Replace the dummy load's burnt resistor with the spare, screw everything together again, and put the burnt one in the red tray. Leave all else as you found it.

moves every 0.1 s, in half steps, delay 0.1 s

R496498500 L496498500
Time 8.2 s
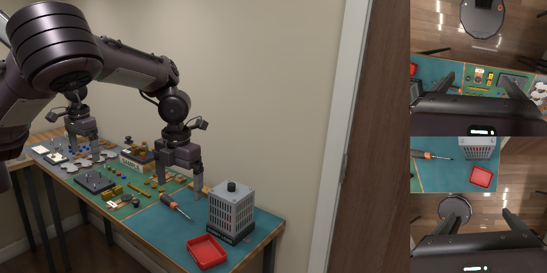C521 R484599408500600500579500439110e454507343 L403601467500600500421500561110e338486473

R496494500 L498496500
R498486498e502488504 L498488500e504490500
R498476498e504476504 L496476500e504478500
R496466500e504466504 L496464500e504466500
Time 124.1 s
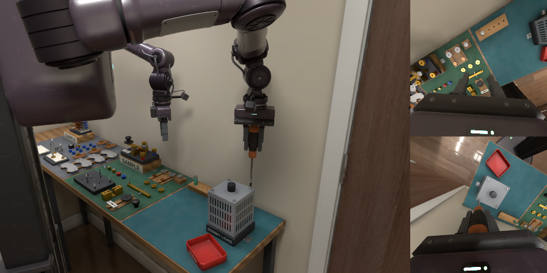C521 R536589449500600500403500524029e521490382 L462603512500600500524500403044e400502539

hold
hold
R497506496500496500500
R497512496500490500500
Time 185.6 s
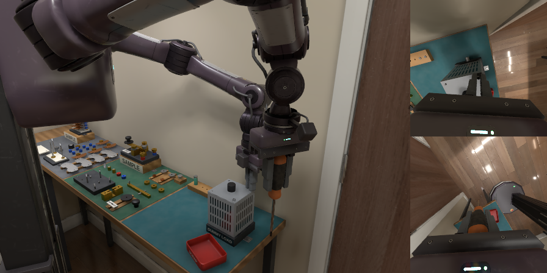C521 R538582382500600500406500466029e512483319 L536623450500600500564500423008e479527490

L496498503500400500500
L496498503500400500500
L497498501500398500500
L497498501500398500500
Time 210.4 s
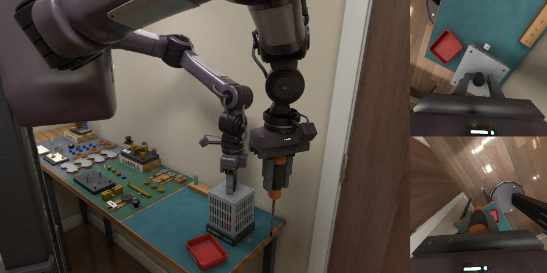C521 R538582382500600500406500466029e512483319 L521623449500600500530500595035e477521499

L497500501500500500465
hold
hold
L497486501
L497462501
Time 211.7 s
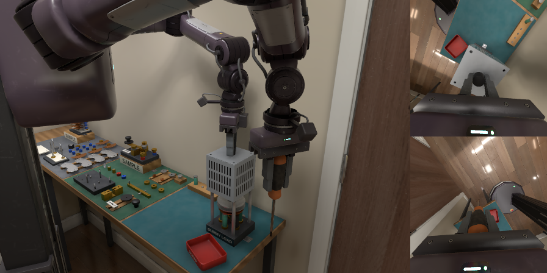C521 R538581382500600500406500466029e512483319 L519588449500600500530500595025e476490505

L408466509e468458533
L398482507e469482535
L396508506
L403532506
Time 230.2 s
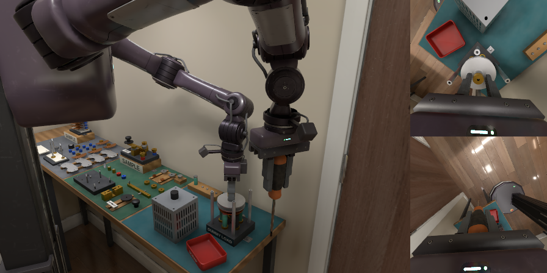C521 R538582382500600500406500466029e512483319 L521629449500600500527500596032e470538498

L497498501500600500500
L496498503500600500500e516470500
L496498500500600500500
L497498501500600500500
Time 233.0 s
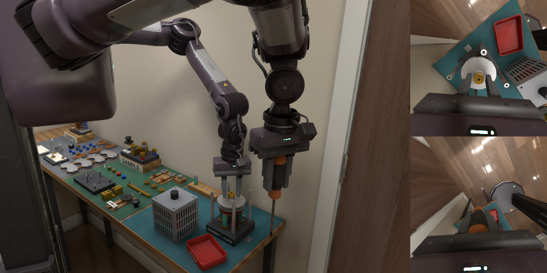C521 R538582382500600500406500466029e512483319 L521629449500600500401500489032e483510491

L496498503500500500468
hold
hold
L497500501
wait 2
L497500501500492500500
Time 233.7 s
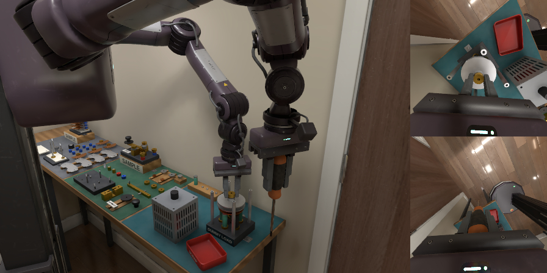C521 R538582382500600500406500466029e512483319 L521629449500600500401500489023e483510491

L497500501500456500500
L497500501500418500500
L497500501498402499500
L497500501498400499500
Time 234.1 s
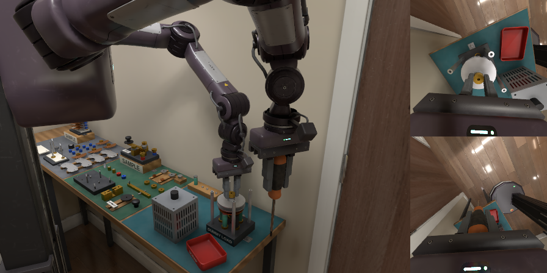C521 R538582382500600500406500466029e512483319 L521629449500600500414500449022e481515494

L497500501500400500500
L497500501500398500500
L497500501500398500500
L499500502500400500500
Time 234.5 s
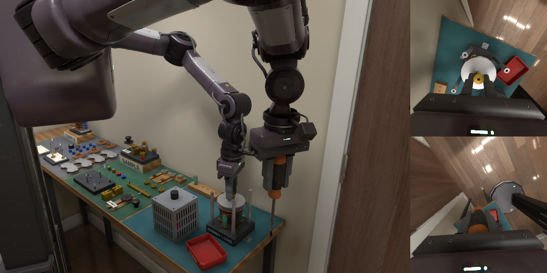C521 R538582382500600500406500466029e512483319 L521629449500600500474500403022e478522497

L499500502500400500500
L499500502500400500500
L498500503500398500500
L498500503500398500500
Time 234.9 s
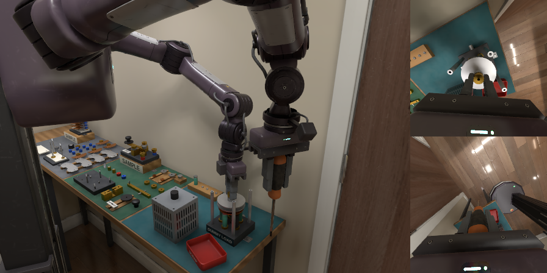C521 R538582382500600500406500466029e512483319 L521629449500600500549500413022e475529498

L498500503500400500500e492520498
L498500503500400500500
L498500503500400500500
L498500503500400500500
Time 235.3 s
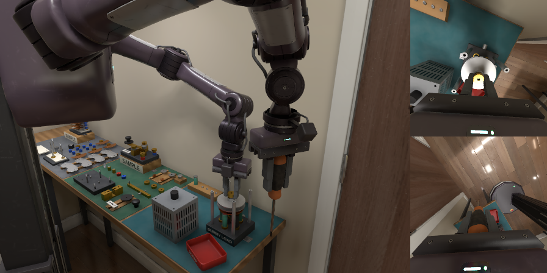C521 R538582382500600500406500466029e512483319 L521629449500600500596500472022e472534499

L498500503500400500500
L496500503500400500500
L496500503500400500500
L496500503500398500500e493516492
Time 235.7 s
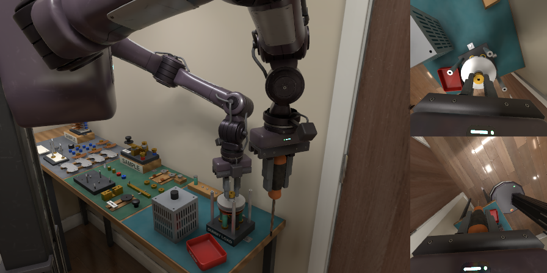C521 R538582382500600500406500466029e512483319 L521629449500600500588500547022e469540498

L496500503500398500500e501502494
L496500503500400500500
L496500503500400500500e502502497
L496500503500400500500e508492498
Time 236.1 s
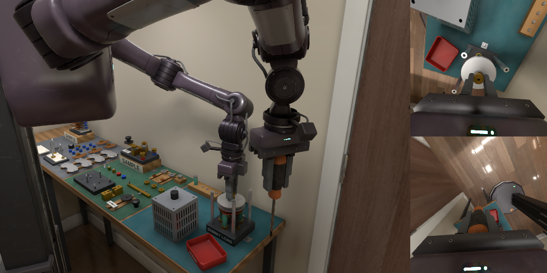C521 R538582382500600500406500466029e512483319 L521629449500600500529500596022e468541498

L496500503500400500500e504498497
L496500503500406500510
L496500503500442500500
hold
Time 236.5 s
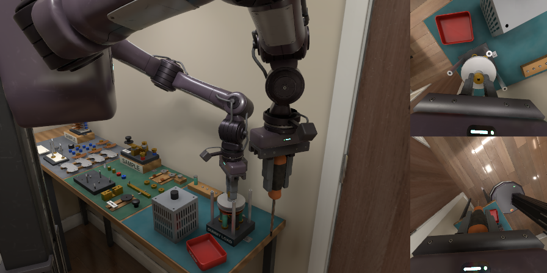C521 R538582382500600500406500466029e512483319 L521629449500600500460500592022e467542497

hold
L497498498500508500500
L497498498500542500500
L497498501500582500500
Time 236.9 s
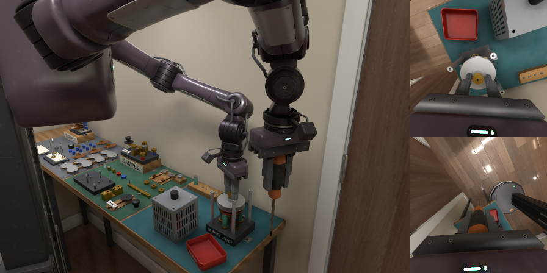C521 R538582382500600500406500466029e512483319 L521629449500600500463500593032e468541497

L497496501498598499500e516472504
L497496501500600500500
L496498503500600500500
L497500501500600500500
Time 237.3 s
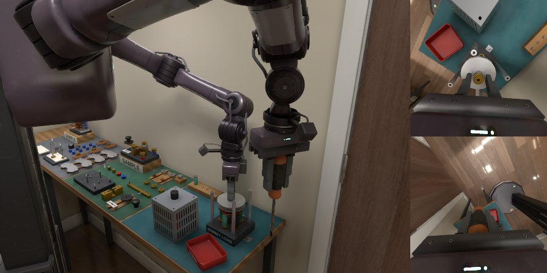C521 R538582382500600500406500466029e512483319 L521629449500600500536500593032e471536499

L497498501500600500500
L497498501500600500500
L497498501500600500500e518470496
L497498501500600500500
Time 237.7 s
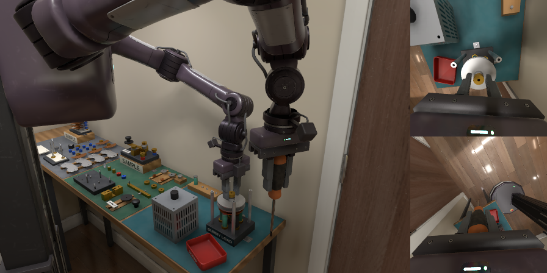C521 R538582382500600500406500466029e512483319 L521629449500600500591500542032e474530499

L497498501500600500500
L497498501500600500500
L497498501500600500500
L497498501500600500500e514468492
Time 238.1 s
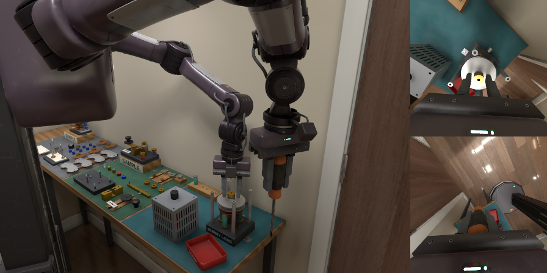C521 R538582382500600500406500466029e512483319 L521629449500600500594500466032e477524498

L496498503500600500500
L497498501500600500500
L497498501498600499500
L497498501498600499500e516466484
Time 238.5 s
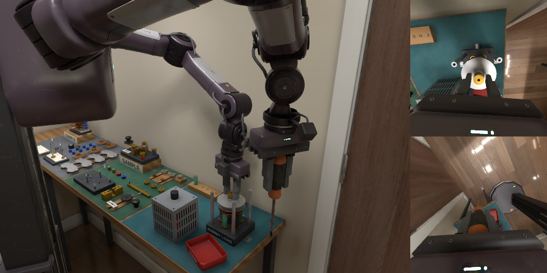C521 R538582382500600500406500466029e512483319 L521629449500600500543500410032e480518496

L497498501500600500500
L497498501500602500500
L496498503500600500500
L496498503500600500500e507486488
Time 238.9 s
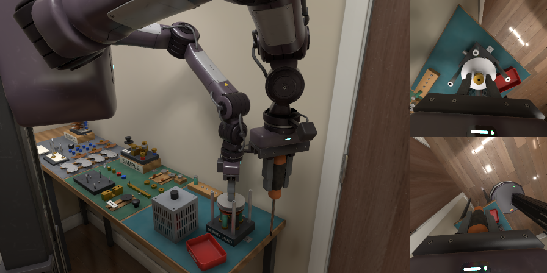C521 R538582382500600500406500466029e512483319 L521629449500600500468500405032e483510492

L497498501500600500500e499500497
L497500501500600500500e499502497
L498500503500600500500e499500497
L497498501500594500500e498502499
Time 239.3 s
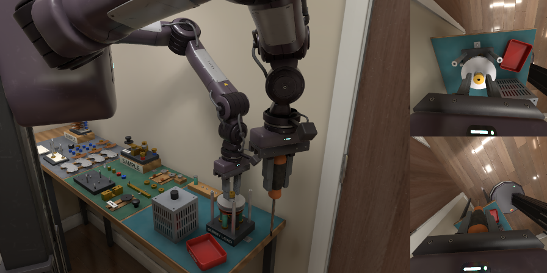C521 R538582382500600500406500466029e512483319 L521629449500600500411500455032e483510491

L497498501498558499500
hold
L497498501500502500500
hold
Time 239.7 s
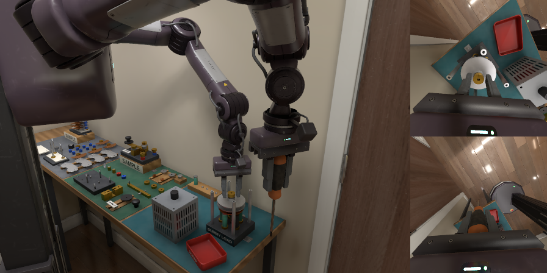C521 R538582382500600500406500466029e512483319 L521629449500600500401500489032e483510491

L497498501500500500468
hold
hold
hold
hold
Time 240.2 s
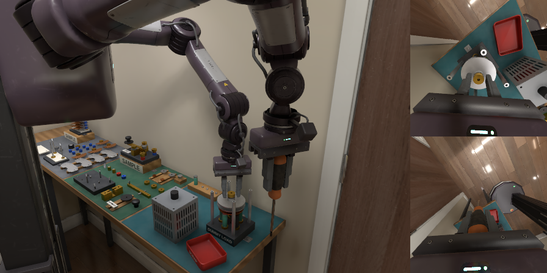C521 R538582382500600500406500466029e512483319 L521629449500600500401500489024e483510491

hold
L497498501501492498500
L497498501501456498500
L497498501500418500500
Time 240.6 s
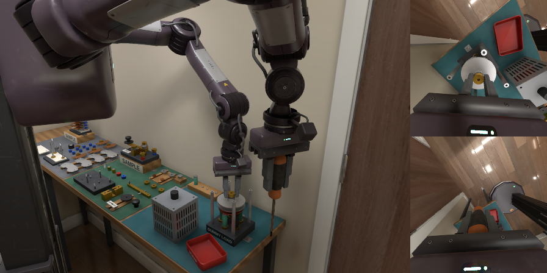C521 R538582382500600500406500466029e512483319 L521629449500600500402500482024e483511492

L497498501498402499500
L497498501498400499500
L497498501500400500500
L497498501500400500500
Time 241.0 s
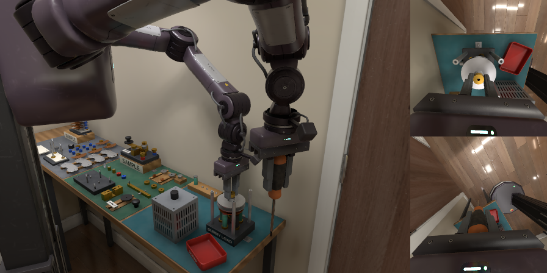C521 R538582382500600500406500466029e512483319 L521629449500600500440500420024e480518496

L497498501500400500500
L497498501500400500500
L497498501500400500500
L496498503500400500500
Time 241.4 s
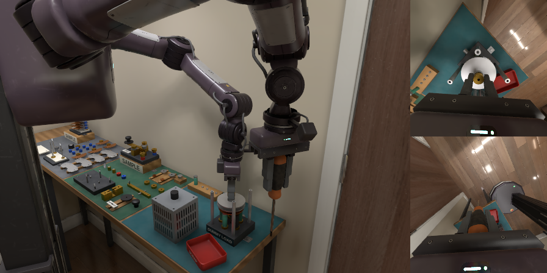C521 R538582382500600500406500466029e512483319 L521629449500600500513500401024e476525498

L498498503500400500500
L498498503500400500500e491524500
L498498503501400498500
L496498503500400500500
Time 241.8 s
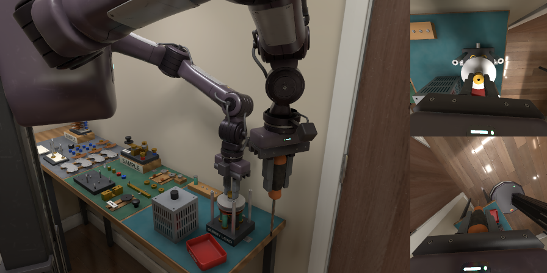C521 R538582382500600500406500466029e512483319 L521629449500600500578500438024e473531499

L496498503500398500500
L496498503500398500500
L496498503500400500500
L496498503500400500500e492518493
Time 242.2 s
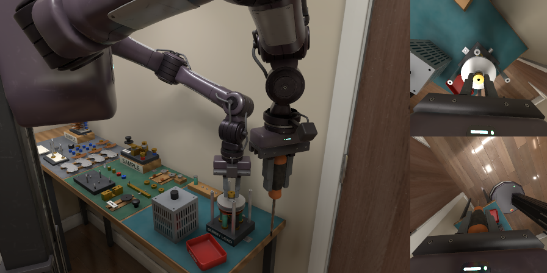C521 R538582382500600500406500466029e512483319 L521629449500600500599500511024e470537498

L496498503500400500500
L496498503500400500500
L496498503500400500500e500504496
L496498503500400500500e508492498
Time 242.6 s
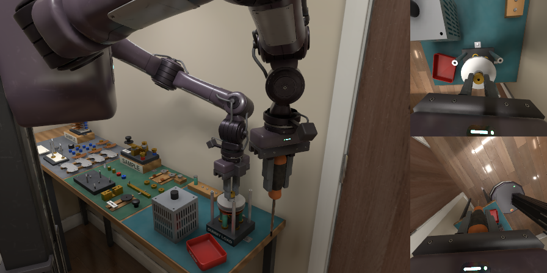C521 R538582382500600500406500466029e512483319 L521629449500600500563500577024e468540498

L496498503500400500500e504498497
L496498503500400500500e502500497
L496498503500400500500e502500497
L496498503500406500510
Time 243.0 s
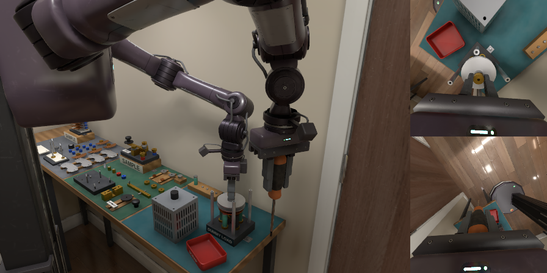C521 R538582382500600500406500466029e512483319 L521629449500600500491500600024e468540498

L496498503500442500508
hold
L496500500500498500500
L497500498500506500500
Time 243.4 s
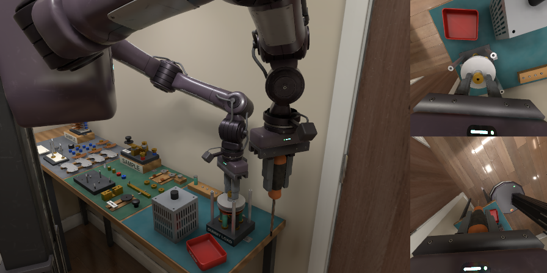C521 R538582382500600500406500466029e512483319 L521629450500600500457500590032e467542498

L497498498500544500500
L498498499500582500500
L497498501500598500500e517474503
L497498501500600500500
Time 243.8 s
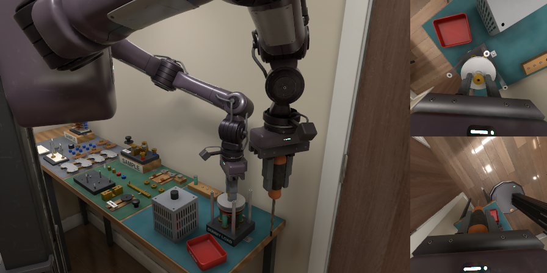C521 R538582382500600500406500466029e512483319 L521629449500600500498500600032e470538498

L498498503500600500500
L497498501498600499500
L496498500498600499500
L496498503500600500500e518470496
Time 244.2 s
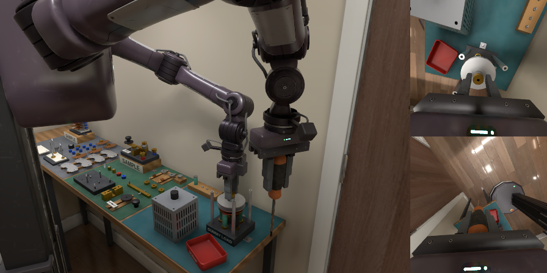C521 R538582382500600500406500466029e512483319 L521629449500600500568500573032e472533499

L497498501500600500500
L497498501501600498500
L497498501501600498500
L497498501500600500500
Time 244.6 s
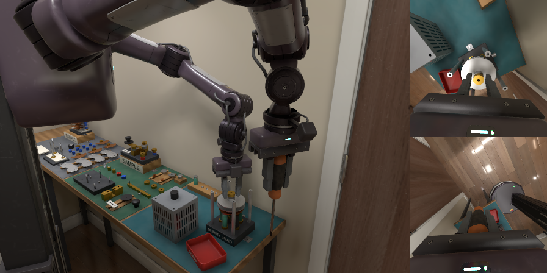C521 R538582382500600500406500466029e512483319 L521629449500600500600500504032e475527499

L497498501500600500500e517468489
L497498501500600500500
L497498501500600500500
L496498500500602500500
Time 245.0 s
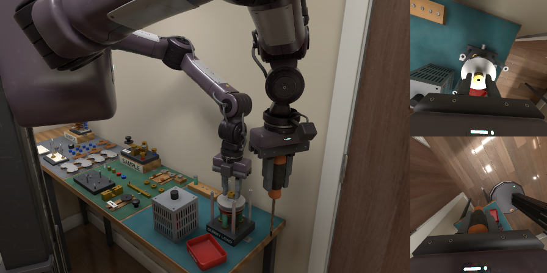C521 R538582382500600500406500466029e512483319 L521629449500600500574500433032e479520497

L496498503500600500500
L498498503500600500500e518468480
L497498501500600500500
L497498501500600500500
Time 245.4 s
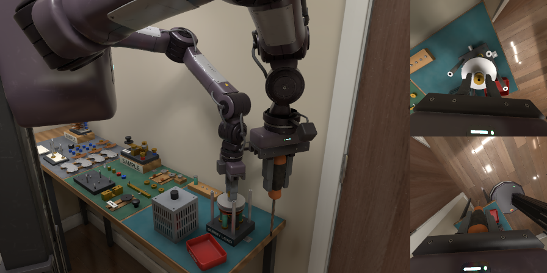C521 R538582382500600500406500466029e512483319 L521629450500600500506500400032e482513493

L497498501498600499500
L497498501498600499500e507484488
L496498503500600500500e500498496
L496498503500600500500e498502499
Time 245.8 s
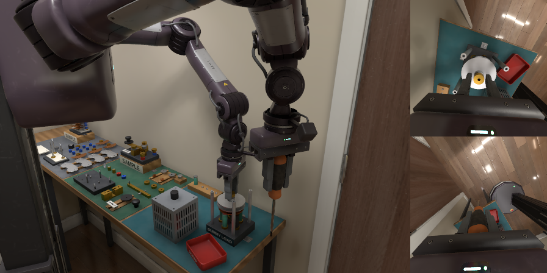C521 R538582382500600500406500466029e512483319 L521629449500600500434500425032e483509491

L497500501500600500500e499502497
L497500501500594500500e504504493
L499498502500558500500
hold
